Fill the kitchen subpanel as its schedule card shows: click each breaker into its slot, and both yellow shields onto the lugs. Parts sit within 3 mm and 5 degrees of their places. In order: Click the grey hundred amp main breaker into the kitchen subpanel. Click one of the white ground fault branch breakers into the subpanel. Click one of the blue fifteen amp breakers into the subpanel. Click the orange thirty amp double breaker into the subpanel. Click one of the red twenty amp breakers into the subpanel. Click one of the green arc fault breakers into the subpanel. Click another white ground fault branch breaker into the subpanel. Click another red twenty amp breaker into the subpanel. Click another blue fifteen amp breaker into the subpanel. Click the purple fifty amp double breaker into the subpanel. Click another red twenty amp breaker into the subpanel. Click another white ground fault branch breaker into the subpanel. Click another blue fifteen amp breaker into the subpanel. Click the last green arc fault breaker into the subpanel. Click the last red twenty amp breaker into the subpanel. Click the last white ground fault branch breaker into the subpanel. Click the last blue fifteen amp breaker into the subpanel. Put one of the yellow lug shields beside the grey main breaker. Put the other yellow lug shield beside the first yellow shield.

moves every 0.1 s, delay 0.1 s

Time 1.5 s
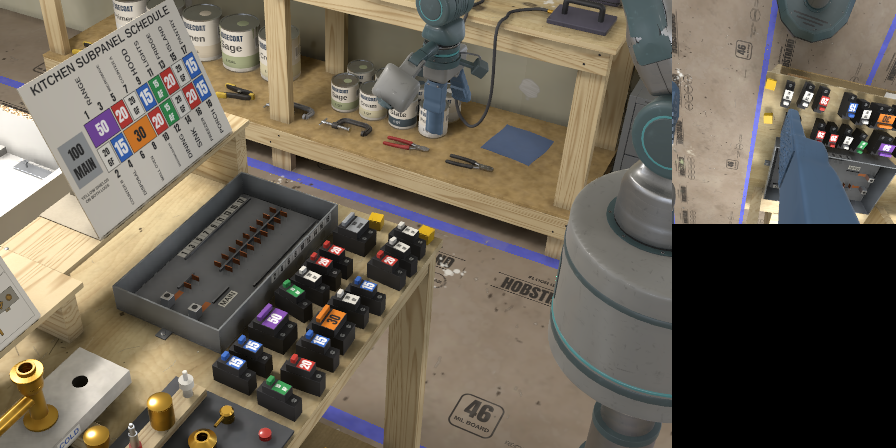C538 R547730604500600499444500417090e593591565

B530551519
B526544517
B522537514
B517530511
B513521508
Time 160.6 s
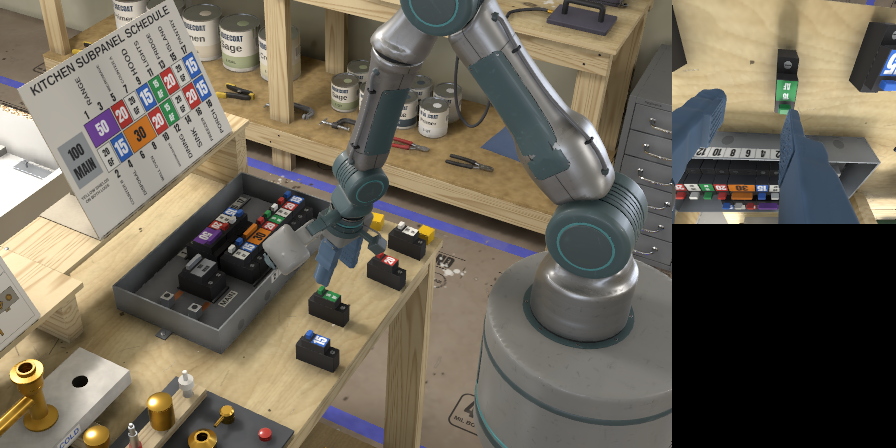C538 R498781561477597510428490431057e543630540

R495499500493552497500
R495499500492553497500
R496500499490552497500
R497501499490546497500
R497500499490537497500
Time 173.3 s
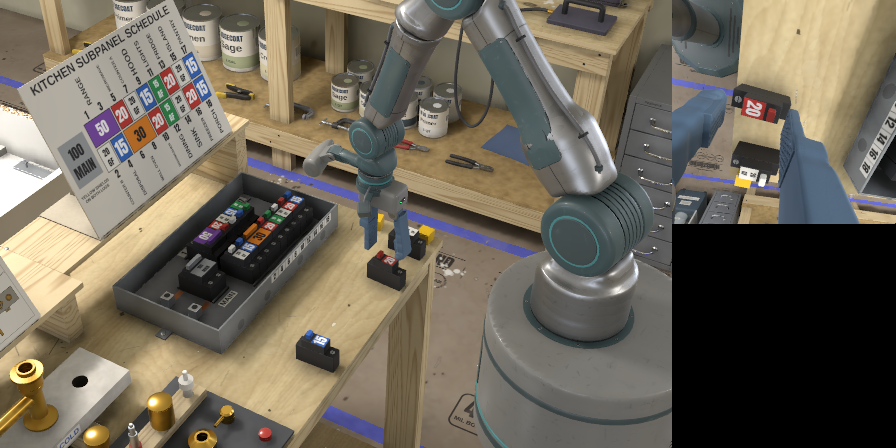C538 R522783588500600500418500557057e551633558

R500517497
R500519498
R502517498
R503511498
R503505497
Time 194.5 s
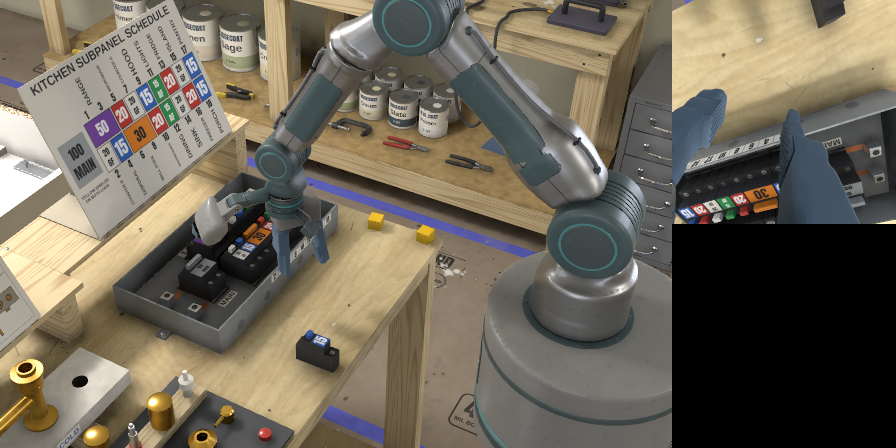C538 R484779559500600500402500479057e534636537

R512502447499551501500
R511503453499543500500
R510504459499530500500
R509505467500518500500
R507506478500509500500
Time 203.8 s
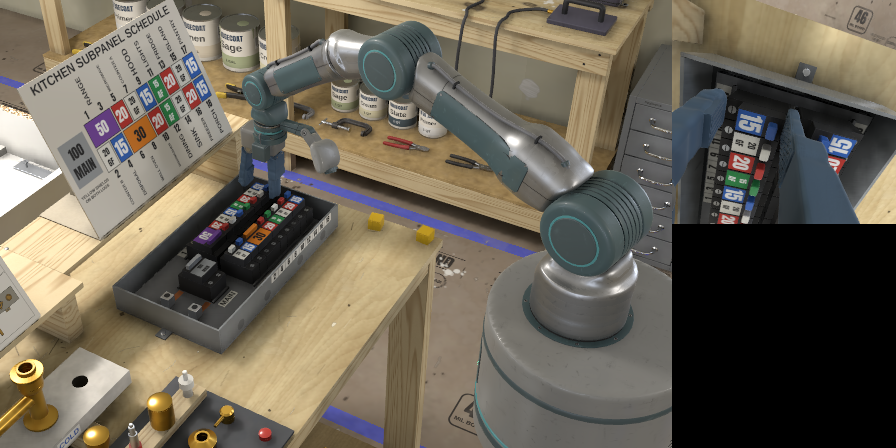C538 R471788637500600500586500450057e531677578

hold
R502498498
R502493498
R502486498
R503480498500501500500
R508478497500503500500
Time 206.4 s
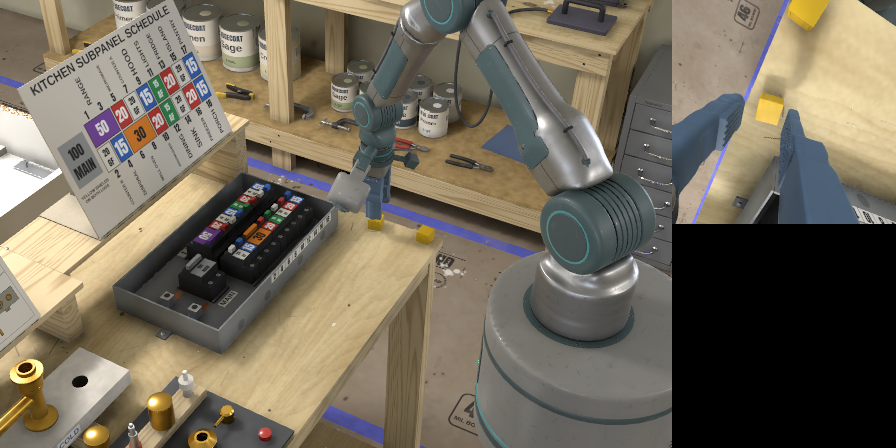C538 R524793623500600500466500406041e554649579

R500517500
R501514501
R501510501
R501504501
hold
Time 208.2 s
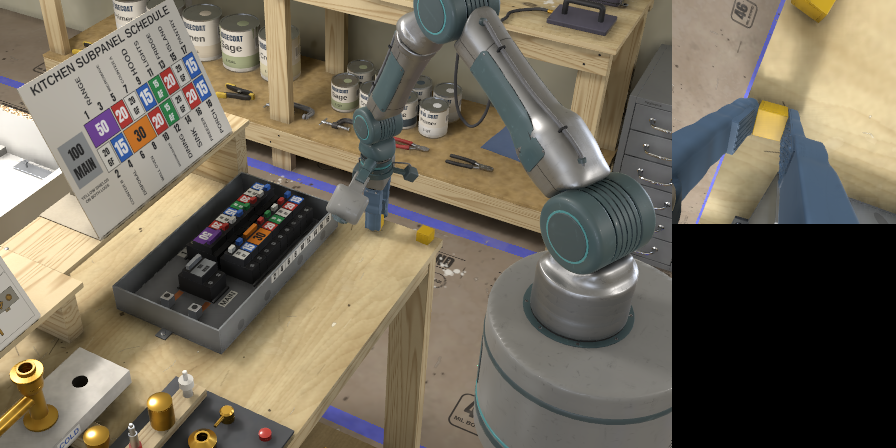C538 R524801624499600499464499407027e552655582

R492469493501498500500
R484460487500495499500
R470458479500488499500
R458462471500482500500
R449470465500477500500
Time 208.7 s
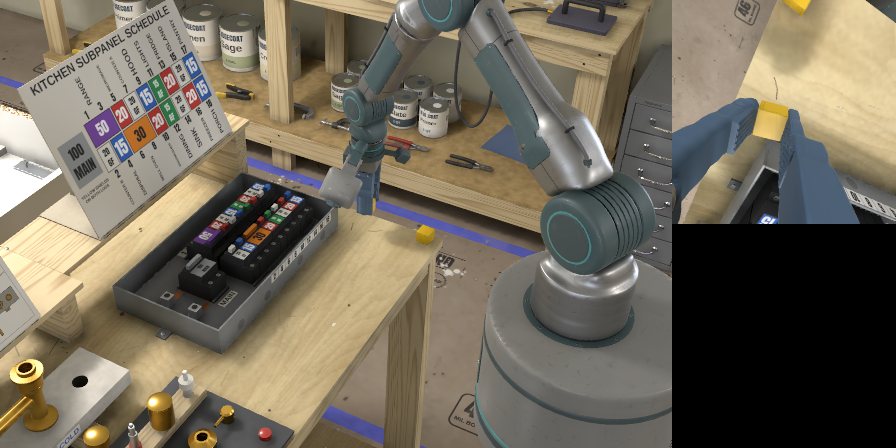C538 R517786620500600500472500404027e552646574

R445478463500475500500
R443485462499473500500
R443490461499473500500
R443493461500473501500
R443496461500474501500
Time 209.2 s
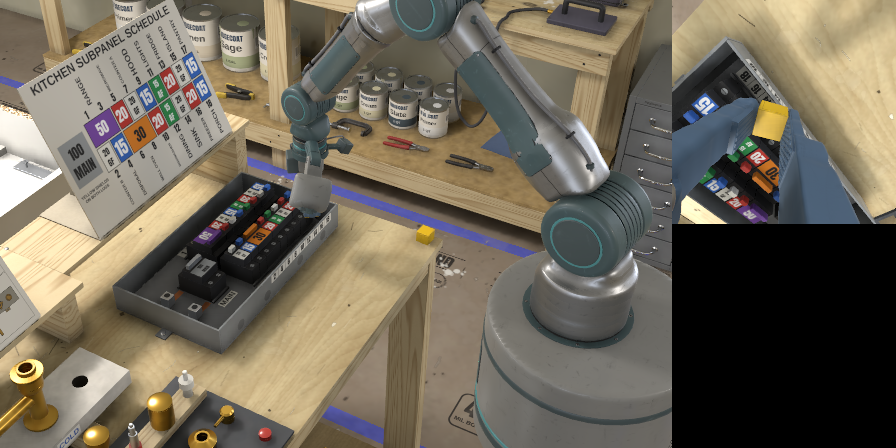C538 R489776602501600500516500401027e540643560

R443497461500474501500
R443499461500474501500
R442499461500474501500
R443499461500474500500
R443499461500474500500
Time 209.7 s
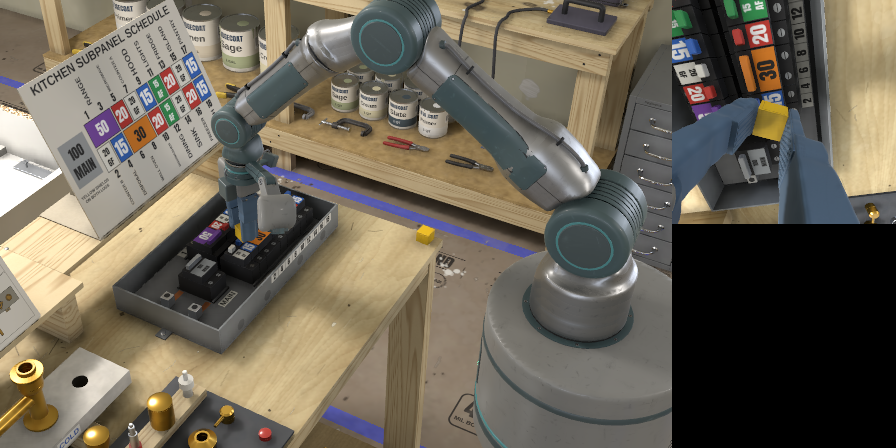C538 R459775583500600500559500419027e525651549

R445500462500476501500
R450506466499480501500
R457513471499485501490
R469524480500492501500
R481530487500497502500
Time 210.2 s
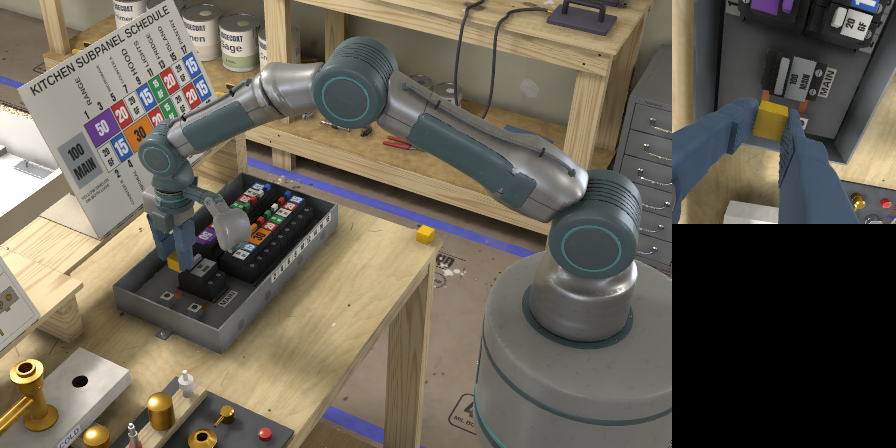C538 R432778565501600500585499448027e511668539

R493527495
R499518500
R502508501
hold
hold
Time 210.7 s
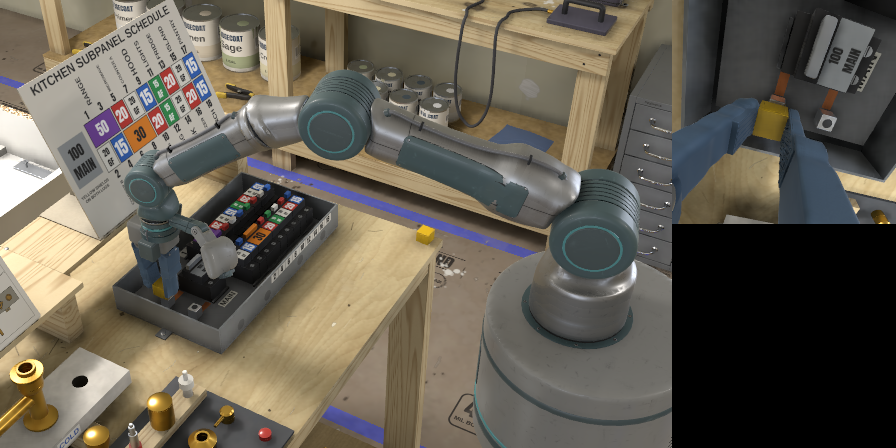C538 R427789562500600500587500450027e507678538

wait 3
R502498502
R503499502
R503499502
hold
hold
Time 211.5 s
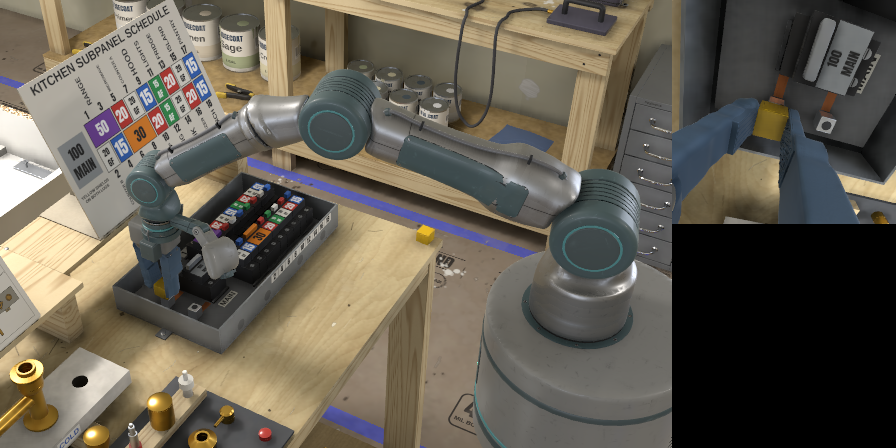C538 R427790562500600500587500450027e507678538

R502500500
R503501501
R504502501
R503502500
R502503500
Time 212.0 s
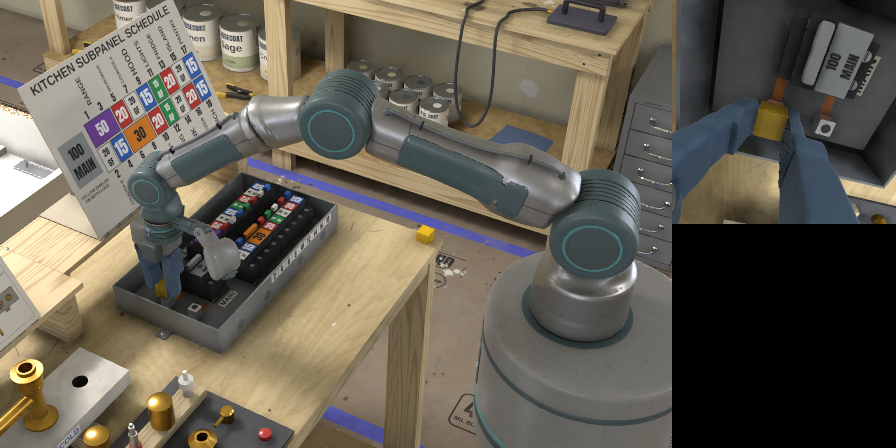C538 R428791563500600500587500450027e507678538

R501504500
R501504500
R502504500
hold
hold
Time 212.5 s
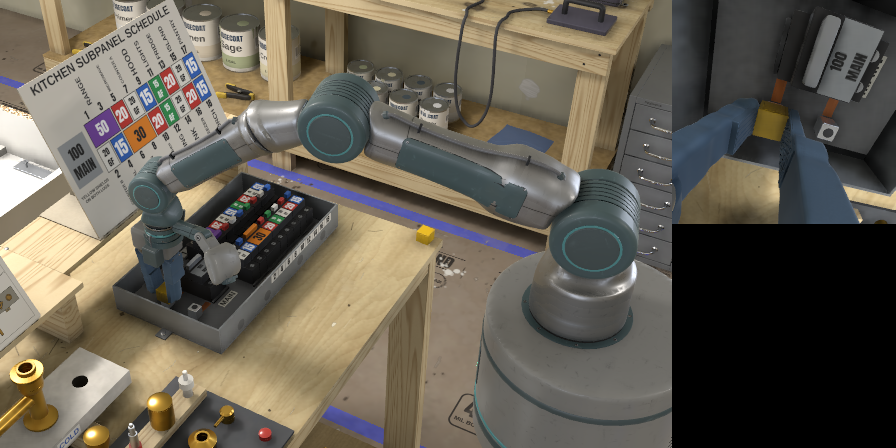C538 R428793563500600500587500450027e506680538

R501498500
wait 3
R502502500
R502506500
R501509500
R501509500
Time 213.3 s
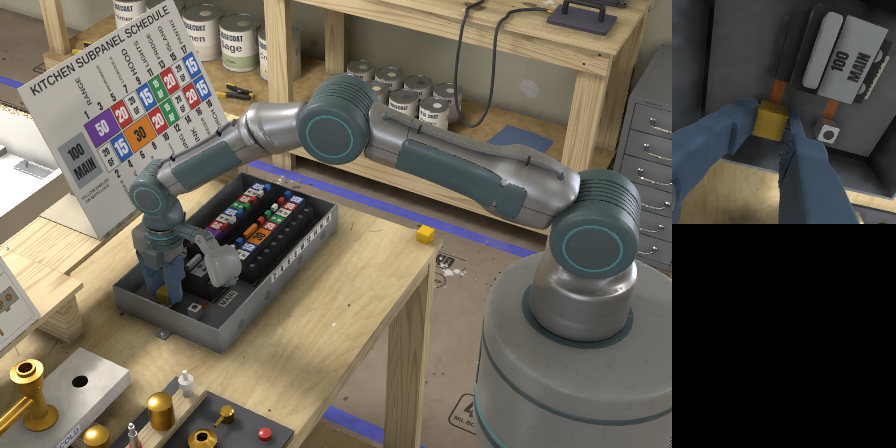C538 R428795562500600500587500450027e506681539

R501510500
R502510500
R502513500
R502515500500500499500
hold
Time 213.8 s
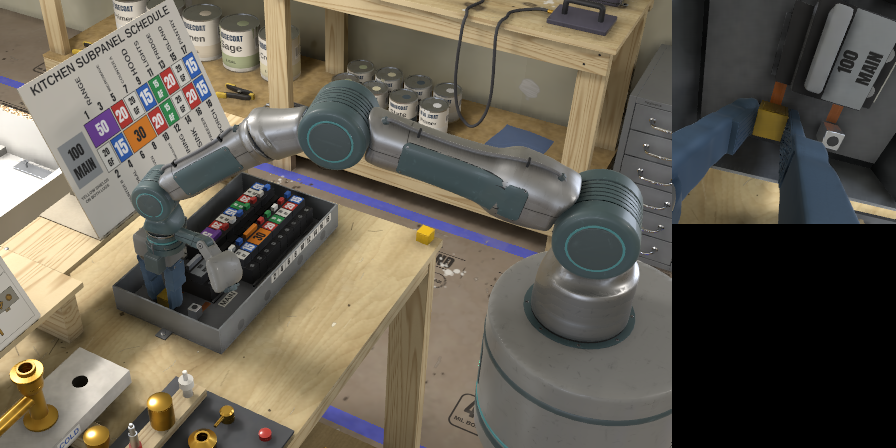C538 R427797562499600500587501450027e506683539

R502511500
R502504500
R502497500
R502496500
hold
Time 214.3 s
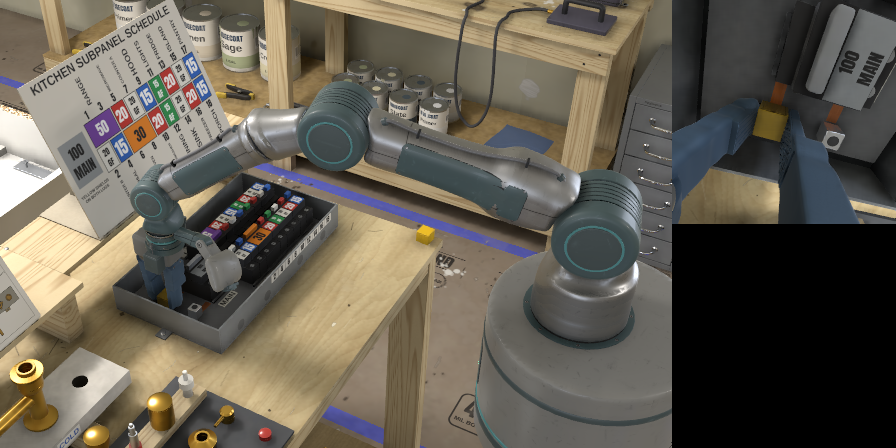C538 R427797563500600499587500450027e506683539

hold
R502496500501500500510
hold
hold
hold
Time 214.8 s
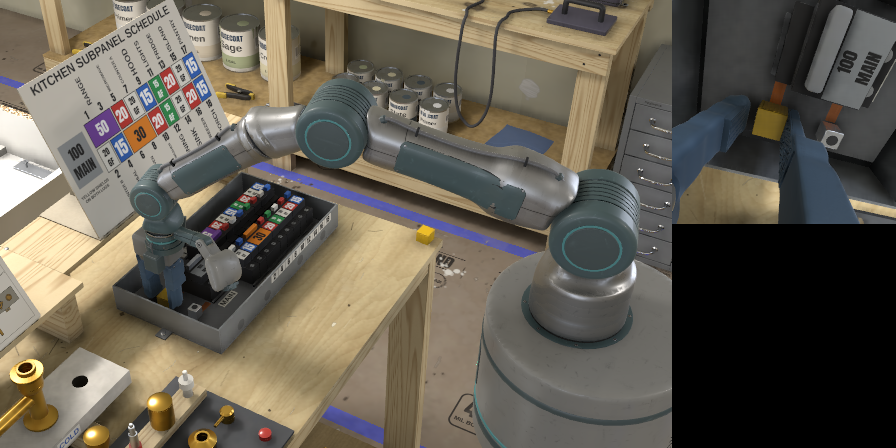C538 R428797562500600500587500450037e506682539

R502498500
R502497500
R503493500
R503487500
R505476501500501500500
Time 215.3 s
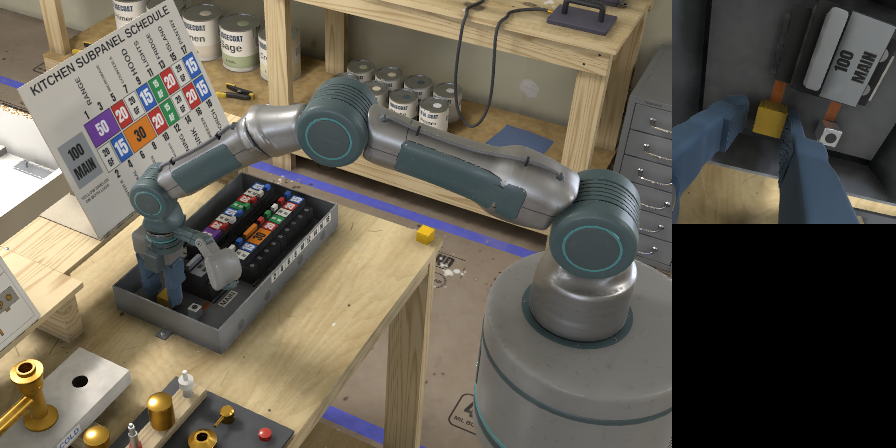C538 R428796562500600500587500450037e506681538

R509464503
R520462508500505500504
R534470514500511500500
R547483520499518500500
R557492525499523500500
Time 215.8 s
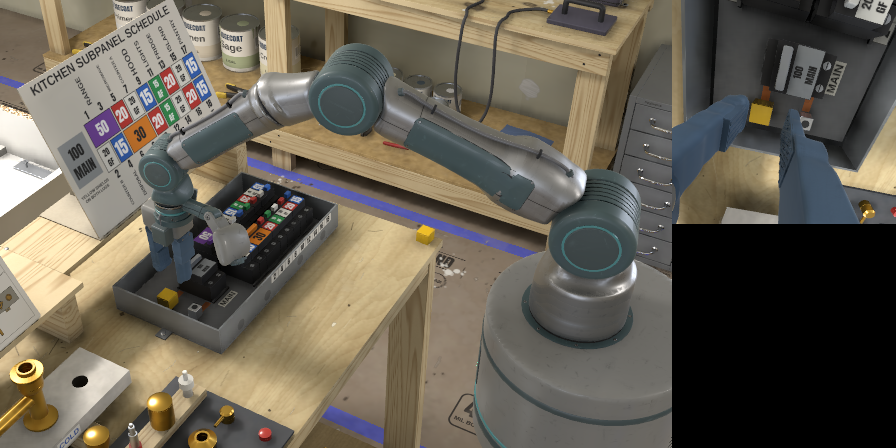C538 R435781565499600501583501444040e512666539

R562497527499526499500
R564499527500527499500
R563499527500528499500
R564499526500527499500
R564499526500527499500
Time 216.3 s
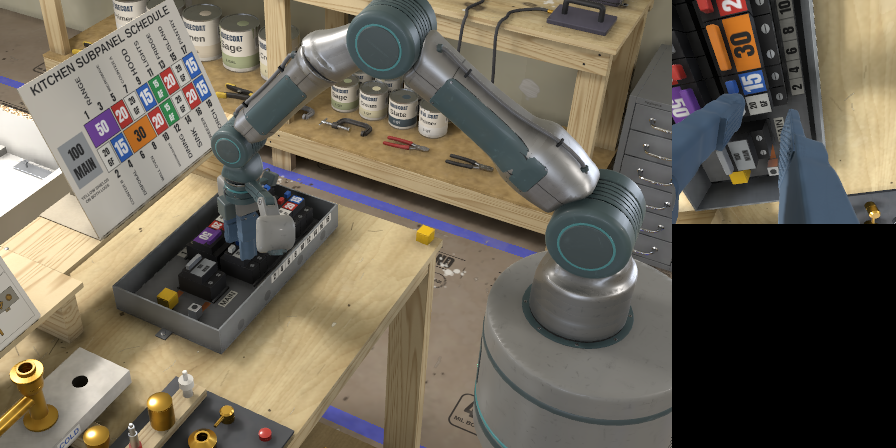C538 R469780579499600500545500411041e530646549

R564499526500527500500
R563499527500527500500
R563500527500526499500
R563501527500525499500
R563501526500525499500
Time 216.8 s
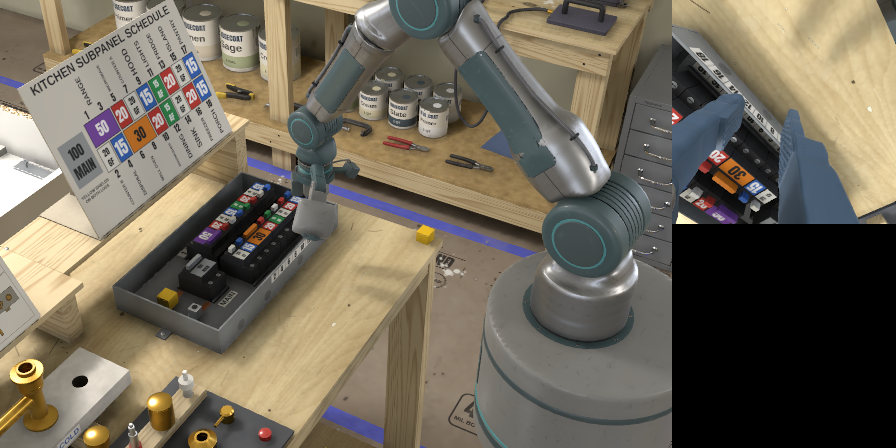C538 R501780593499600500499500400041e545637558

R563503526500526499500
R563504526500526499500
R561508526500524500500
R559510524500523500500
R552514521501518499500
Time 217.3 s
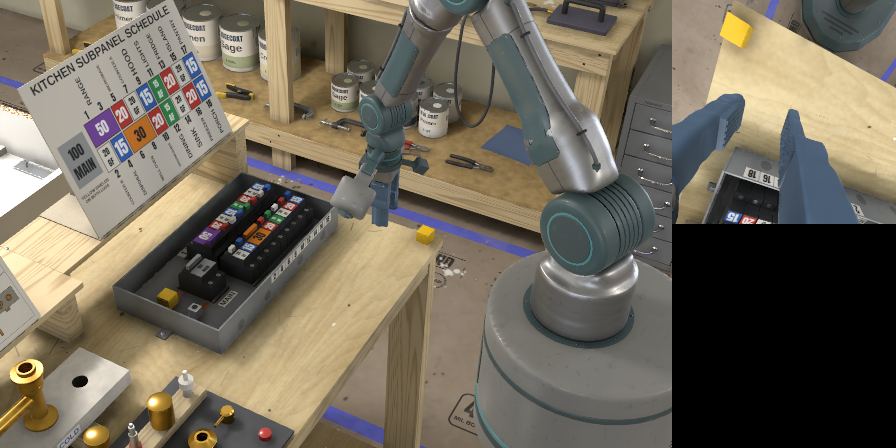C538 R529782605499600500460499409041e558635567

R542517517501510499500
R528518511
R515516506500501499500
R506511501
hold
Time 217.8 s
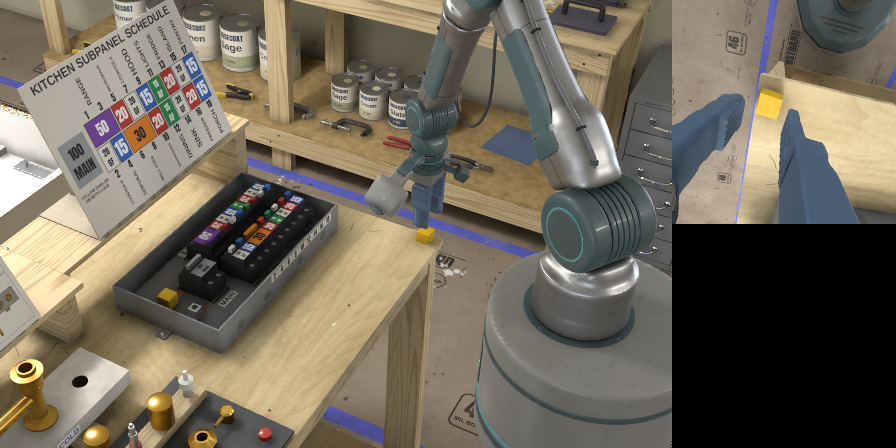C538 R548791613499600499444499417041e566640577

hold
R500498499
hold
hold
hold
R499499498
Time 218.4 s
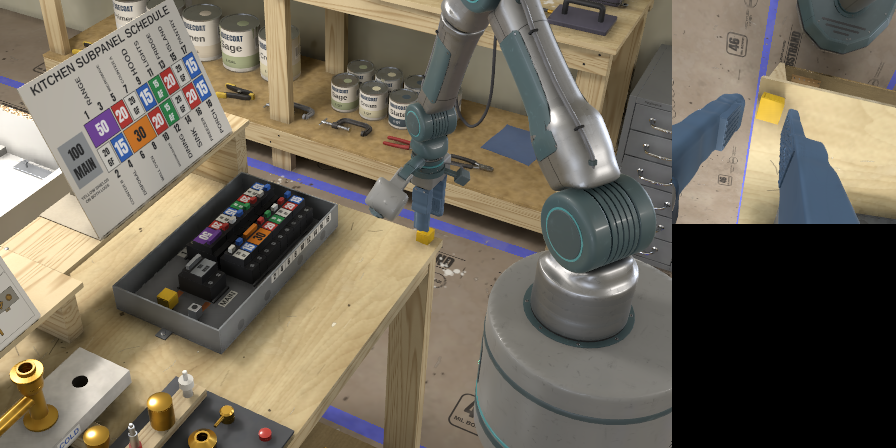C538 R548792613500600500444500417041e566641578

hold
hold
hold
R500504499501503500500
R499510499501506500500
R499516499
